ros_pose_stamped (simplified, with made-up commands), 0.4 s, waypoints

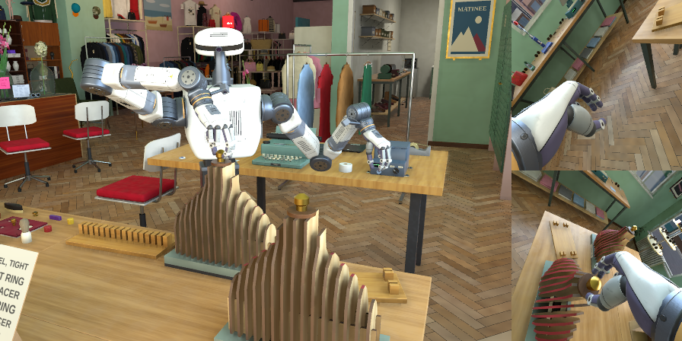R 556 -80 358, 0 0 -100, 87 48 0, 40, tips 15 19 124, 24 75 125, 6 74 125, -10 40 66, -22 40 59. L 284 546 207, 0 0 -100, -88 -47 0, 23, tips 15 -28 124, 23 -66 126, 6 -66 125, -10 -40 66, -22 -39 60. Base. Camera 1807 -250 637, -94 20 -26, 21 98 -1
right_pose: {position: {x: 0.5556, y: -0.0802, z: 0.3583}, orientation: {x: 0.508, y: 0.862, z: -0.001, w: 0.003}}
right_gripper: {position: 0.0398}
right_thumb: {thumb_x: 0.0153, thumb_y: 0.0193, thumb_z: 0.1241}
right_index: {index_x: 0.0240, index_y: 0.0746, index_z: 0.1253}
right_middle: {middle_x: 0.0063, middle_y: 0.0737, middle_z: 0.1247}
right_ring: {ring_x: -0.0098, ring_y: 0.0404, ring_z: 0.0660}
right_little: {little_x: -0.0215, little_y: 0.0396, little_z: 0.0592}
left_pose: {position: {x: 0.2841, y: 0.5460, z: 0.2067}, orientation: {x: -0.856, y: 0.517, z: 0.000, w: 0.002}}
left_gripper: {position: 0.0227}
left_thumb: {thumb_x: 0.0148, thumb_y: -0.0280, thumb_z: 0.1245}
left_index: {index_x: 0.0234, index_y: -0.0656, index_z: 0.1257}
left_middle: {middle_x: 0.0061, middle_y: -0.0657, middle_z: 0.1251}
left_ring: {ring_x: -0.0100, ring_y: -0.0402, ring_z: 0.0659}
left_little: {little_x: -0.0216, little_y: -0.0393, little_z: 0.0600}
base: {forward: 0.0000, left: 0.0000, turn_left: 0.000}

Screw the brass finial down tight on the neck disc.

right_pose: {position: {x: 0.5571, y: -0.0801, z: 0.3582}, orientation: {x: 0.146, y: 0.989, z: -0.003, w: -0.001}}
right_gripper: {position: 0.0399}
right_thumb: {thumb_x: 0.0154, thumb_y: 0.0186, thumb_z: 0.1242}
right_index: {index_x: 0.0240, index_y: 0.0746, index_z: 0.1250}
right_middle: {middle_x: 0.0063, middle_y: 0.0737, middle_z: 0.1246}
right_ring: {ring_x: -0.0098, ring_y: 0.0404, ring_z: 0.0661}
right_little: {little_x: -0.0213, little_y: 0.0396, little_z: 0.0589}
left_pose: {position: {x: 0.2842, y: 0.5463, z: 0.2066}, orientation: {x: -0.856, y: 0.517, z: 0.000, w: 0.002}}
left_gripper: {position: 0.0229}
left_thumb: {thumb_x: 0.0148, thumb_y: -0.0270, thumb_z: 0.1246}
left_index: {index_x: 0.0227, index_y: -0.0657, index_z: 0.1257}
left_middle: {middle_x: 0.0061, middle_y: -0.0658, middle_z: 0.1250}
left_ring: {ring_x: -0.0105, ring_y: -0.0398, ring_z: 0.0667}
left_little: {little_x: -0.0214, little_y: -0.0393, little_z: 0.0601}
